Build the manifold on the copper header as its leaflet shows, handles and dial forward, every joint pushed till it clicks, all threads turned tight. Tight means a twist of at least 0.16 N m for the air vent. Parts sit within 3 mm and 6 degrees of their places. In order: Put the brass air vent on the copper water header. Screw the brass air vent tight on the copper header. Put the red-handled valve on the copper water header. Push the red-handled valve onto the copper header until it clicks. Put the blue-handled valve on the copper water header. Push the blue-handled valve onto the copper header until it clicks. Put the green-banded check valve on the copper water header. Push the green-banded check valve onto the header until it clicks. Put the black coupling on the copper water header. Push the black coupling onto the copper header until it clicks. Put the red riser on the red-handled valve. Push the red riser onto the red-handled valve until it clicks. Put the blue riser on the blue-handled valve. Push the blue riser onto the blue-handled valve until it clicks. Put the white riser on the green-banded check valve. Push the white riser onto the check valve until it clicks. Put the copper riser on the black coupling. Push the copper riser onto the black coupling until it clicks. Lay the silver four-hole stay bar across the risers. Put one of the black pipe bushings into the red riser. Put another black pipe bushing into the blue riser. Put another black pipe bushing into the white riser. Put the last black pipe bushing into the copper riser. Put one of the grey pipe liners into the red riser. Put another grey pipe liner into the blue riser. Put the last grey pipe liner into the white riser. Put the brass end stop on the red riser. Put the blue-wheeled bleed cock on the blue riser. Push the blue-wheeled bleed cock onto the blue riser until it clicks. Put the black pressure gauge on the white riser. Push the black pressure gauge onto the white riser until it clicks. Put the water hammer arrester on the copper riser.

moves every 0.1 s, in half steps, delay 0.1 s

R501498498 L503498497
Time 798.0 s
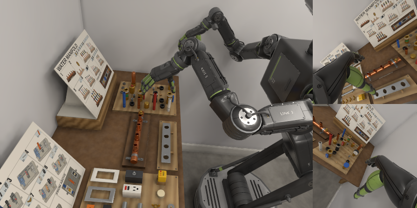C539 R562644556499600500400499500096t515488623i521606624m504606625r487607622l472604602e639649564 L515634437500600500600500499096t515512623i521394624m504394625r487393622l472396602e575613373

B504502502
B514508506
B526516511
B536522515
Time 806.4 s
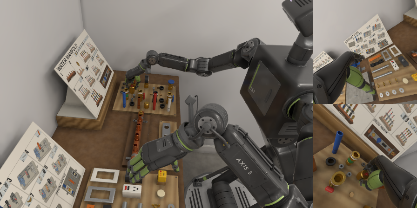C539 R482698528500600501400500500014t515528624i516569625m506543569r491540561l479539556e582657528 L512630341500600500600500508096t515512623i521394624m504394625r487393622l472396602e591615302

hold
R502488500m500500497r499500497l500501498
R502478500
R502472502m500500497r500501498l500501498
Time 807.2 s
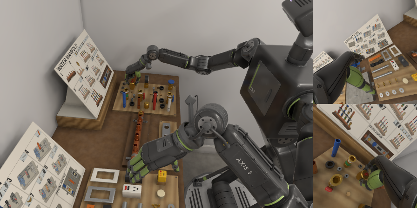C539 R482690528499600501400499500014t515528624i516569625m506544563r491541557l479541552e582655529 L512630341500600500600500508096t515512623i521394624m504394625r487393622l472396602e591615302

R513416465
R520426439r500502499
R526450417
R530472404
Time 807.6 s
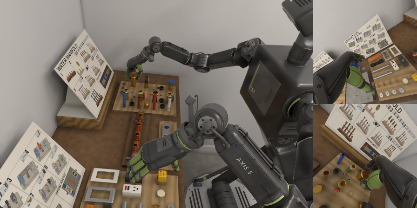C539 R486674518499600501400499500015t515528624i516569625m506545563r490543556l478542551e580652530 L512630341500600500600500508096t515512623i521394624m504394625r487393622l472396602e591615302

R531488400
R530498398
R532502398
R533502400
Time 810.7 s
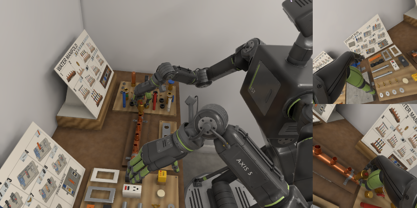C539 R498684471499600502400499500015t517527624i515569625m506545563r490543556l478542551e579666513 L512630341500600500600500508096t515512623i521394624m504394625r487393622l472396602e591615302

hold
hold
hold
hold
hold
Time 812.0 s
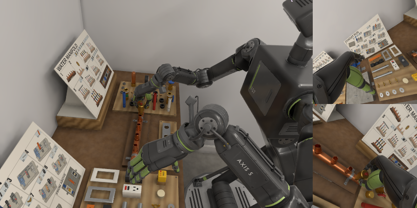C539 R498685471499600502400499500015t517527624i515569625m506545563r490543556l478542551e580666513 L512630341500600500600500508096t515512623i521394624m504394625r487393622l472396602e591615302

Rt500496500i500504500m500500502r500499502
Rt498495500i501505500m500500503r500499502l500499502
Rt493497500i507503500r500499502l501499502
Rt486502500i513498500m500500502r500500502
R502498500t484507500i516494500m500499502l501500502
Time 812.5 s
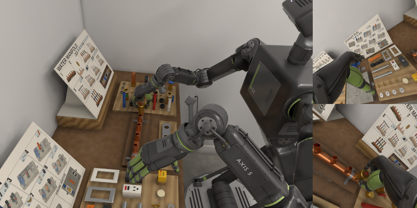C539 R498685472499600502400499500021t514523624i518573625m506545565r490542558l478541553e580666513 L512630341500600500600500508096t515512623i521394624m504394625r487393622l472396602e591615302

Rt488509500i511492500r500500501
Rt497509500i503491499r500500501
Rt506512499i496489498m500500501
Rt510513499i493488497r500500501l500500501
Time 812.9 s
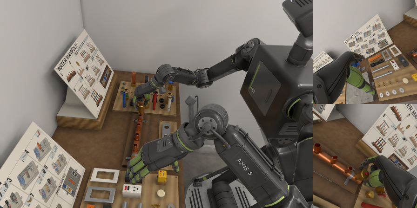C539 R498685472499600502400499500008t498532624i533564625m506544567r490542560l479541555e580666513 L512630341500600500600500508096t515512623i521394624m504394625r487393622l472396602e591615302

Rt511508500i494491498
Rt511507499m500500501
Rt512508498i493492497
Rt512508498i492492497
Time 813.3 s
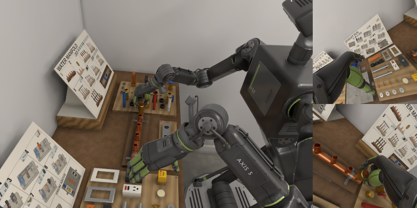C539 R498685472499600502400499500006t502533625i530563625m506545568r490542561l478541556e580666513 L512630341500600500600500508096t515512623i521394624m504394625r487393622l472396602e591615302

Rt513509497i492492496
Rt513511496i492491496
Rt513512496i493490496r500500501
Rt512513496i494488497
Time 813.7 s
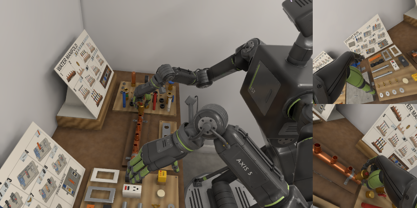C539 R498685472499600502400499500012t507529625i524566625m506545569r490542561l478541556e580666513 L512630341500600500600500508096t515512623i521394624m504394625r487393622l472396602e591615302

Rt510514496
Rt505500500i498501500
Rt502497500i499504500
Rt501496500i499504500
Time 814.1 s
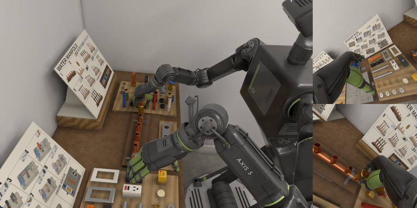C539 R498686472499600502400499500015t518527625i515569625m506545569r490542562l478541556e580666513 L512630341500600500600500508096t515512623i521394624m504394625r487393622l472396602e591615302

Rt496497500i503503500
Rt488500500i511500500
Rt482505500i516495500
Rt483508500i515492500
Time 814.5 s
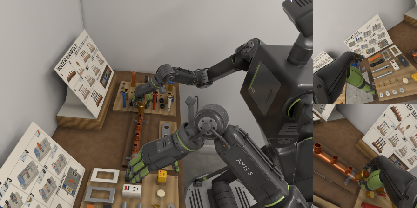C539 R498685471499600502400499500021t513523625i519573625m506545569r490542562l478541556e580666513 L512630341500600500600500508096t515512623i521394624m504394625r487393622l472396602e591615302

Rt492509499i507491499
Rt503511499i499490498
Rt510513498i494488497
Rt511508500i493490498
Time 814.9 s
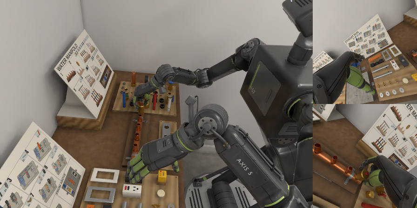C539 R498685471499600502400499500005t499534624i532563624m506545569r490542562l478541556e580666513 L512630341500600500600500508096t515512623i521394624m504394625r487393622l472396602e591615302

Rt510506500i494492498
Rt510506499i494492497
Rt511507498i494492497
Rt512508497i493492496m500500501
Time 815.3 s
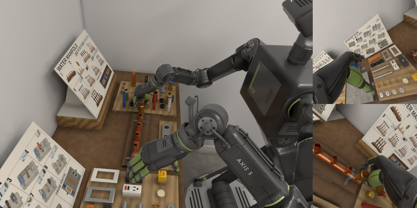C539 R498685471499600502400499500005t502533625i529563625m506545569r490542562l478541556e580666513 L512630341500600500600500508096t515512623i521394624m504394625r487393622l472396602e591615302

Rt513509497i492491496
Rt513511497i492490497
Rt512512496i493489497
Rt510514496
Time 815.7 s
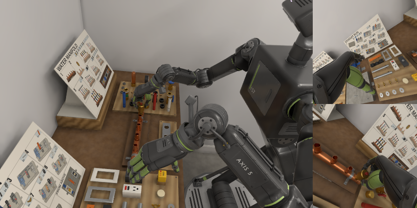C539 R498685472499600502400499500013t510528625i521568625m506545570r490542562l478541556e580666513 L512630341500600500600500508096t515512623i521394624m504394625r487393622l472396602e591615302

Rt505500500i497500500
Rt503498500i499502500
Rt503496500i499504500
Rt499497500i500503500
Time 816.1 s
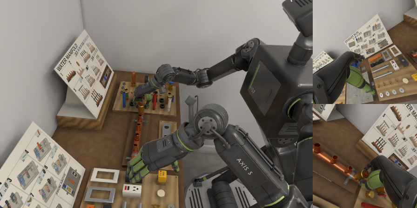C539 R498685472499600502400499500017t517526625i515570625m506545570r490542562l478541556e580666513 L512630341500600500600500508096t515512623i521394624m504394625r487393622l472396602e591615302

Rt491498500i507501500
Rt484503500i515497500
Rt482507500i517493500
Rt489509499i511492499
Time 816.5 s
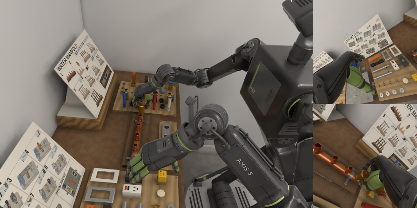C539 R498685471499600502400499500020t512523625i519572625m506545570r490542562l478541556e580666513 L512630341500600500600500508096t515512623i521394624m504394625r487393622l472396602e591615302

Rt499510499i502491499
Rt507512499i495489498
Rt510513499i493488497
Rt511509499i494491497
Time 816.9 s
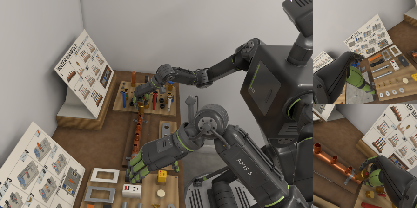C539 R498685471499600502400499500006t499533624i532563625m506545570r490542562l478541556e580666513 L512630341500600500600500508096t515512623i521394624m504394625r487393622l472396602e591615302

Rt511508499i494492497
Rt512508498i493492497
Rt512508498i492492497
Rt513509497i492491496
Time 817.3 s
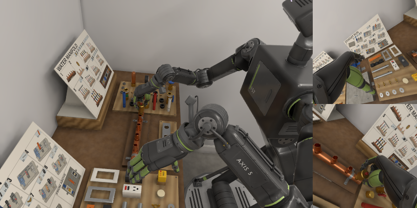C539 R498685471499600502400499500008t503532625i528564625m506545570r490542562l478541556e580666513 L512630341500600500600500508096t515512623i521394624m504394625r487393622l472396602e591615302

Rt513511496i492490496
Rt513512496i494489496
R502498502t511514496i495488497
Rt509515496
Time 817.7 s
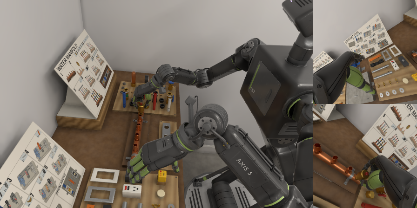C539 R498686471499600502400499500014t512527625i518568625m506545570r490542562l478541556e580666513 L512630341500600500600500508096t515512623i521394624m504394625r487393622l472396602e591615302

Rt504500500i498501500
Rt502497500i499504500
Rt501496500i500504500
Rt495497500i505503500
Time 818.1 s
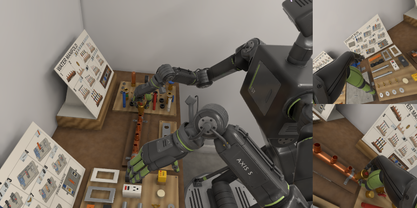C539 R498686472499600502400499500017t518525625i514571625m506545570r490542562l478541556e580666513 L512630341500600500600500508096t515512623i521394624m504394625r487393622l472396602e591615302

Rt486501500i512499500
Rt482506500i517494500
Rt485508500i514492500
Rt494509499i505491499
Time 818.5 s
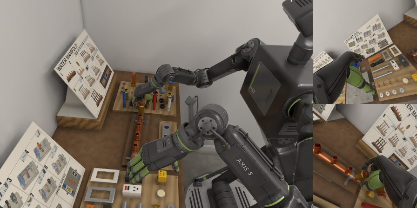C539 R498686471499600502400499500018t505525625i527571625m506545570r490542562l478541556e580666513 L512630341500600500600500508096t515512623i521394624m504394625r487393622l472396602e591615302

Rt504512499i497489498
Rt510513498i493487497
Rt511508500i494491498
Rt511508499
